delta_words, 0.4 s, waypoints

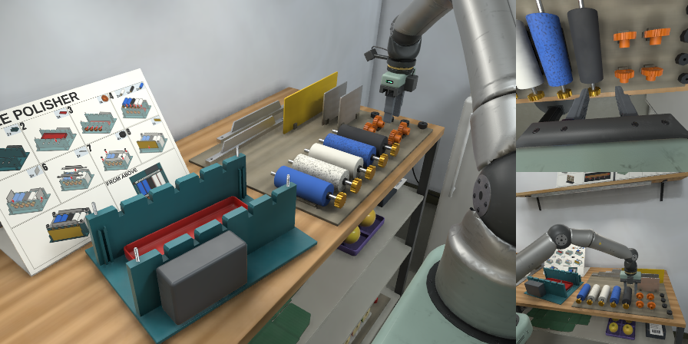R 356 468 1067, 0 100 0, 62 0 79, 44. Base. Camera 1408, 0 52 86, 100 0 0

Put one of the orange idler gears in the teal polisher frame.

R right 43 down 26 away 36 tipaway 0
